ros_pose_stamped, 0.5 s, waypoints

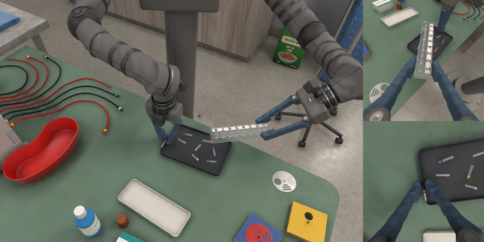R 606 5 872, 0 0 -100, 33 95 0, 8. L 622 293 973, 17 -78 -60, -98 -21 0, 33. Camera 1121 103 1577, -64 -6 -77, -9 100 0
right_pose: {position: {x: 0.6060, y: 0.0053, z: 0.8718}, orientation: {x: -0.165, y: -0.986, z: 0.000, w: 0.000}}
right_gripper: {position: 0.0080}
left_pose: {position: {x: 0.6222, y: 0.2929, z: 0.9733}, orientation: {x: 0.696, y: -0.562, z: 0.348, w: 0.281}}
left_gripper: {position: 0.0327}

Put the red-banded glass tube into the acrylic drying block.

right_pose: {position: {x: 0.6058, y: 0.0052, z: 0.8717}, orientation: {x: -0.165, y: -0.986, z: 0.000, w: 0.001}}
right_gripper: {position: 0.0101}
left_pose: {position: {x: 0.6221, y: 0.2929, z: 0.9737}, orientation: {x: 0.695, y: -0.562, z: 0.349, w: 0.282}}
left_gripper: {position: 0.0229}
